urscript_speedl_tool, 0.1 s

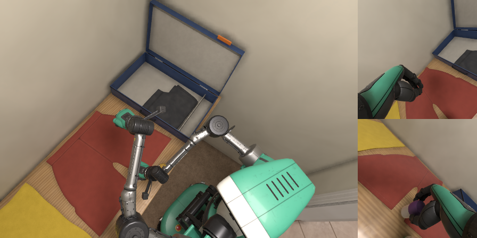R -53 1144 222, -1 100 1, -91 -1 41, 33, tips 15 21 124, 24 68 125, 5 70 125, -10 42 56, -22 42 51. L -90 850 374, 0 100 1, 67 1 -74, 0, tips 15 -42 124, 23 -51 125, 6 -50 125, -10 -41 60, -21 -41 54. Base. Camera 1265, 12 89 43, 99 -14 0

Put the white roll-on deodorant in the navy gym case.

speedl(in_tool([-0.040, 0.010, -0.117, 0.01, -0.01, 0.07]), a=5) # right
rq_move(207) # right
set_thumb([0.000, 0.000, 0.000]) # right
set_index([0.000, 0.000, 0.000]) # right
set_middle([0.000, 0.000, 0.000]) # right
set_ring([0.000, 0.000, 0.000]) # right
set_little([0.000, 0.000, 0.000]) # right
speedl(in_tool([0.000, 0.000, 0.000, 0.00, 0.00, 0.00]), a=5) # left
rq_move(254) # left
set_thumb([0.000, 0.000, 0.000]) # left
set_index([0.000, 0.000, 0.000]) # left
set_middle([0.000, 0.000, 0.000]) # left
set_ring([0.000, 0.000, 0.000]) # left
set_little([0.000, 0.000, 0.000]) # left
set_base([0.000, 0.000, 0.00])
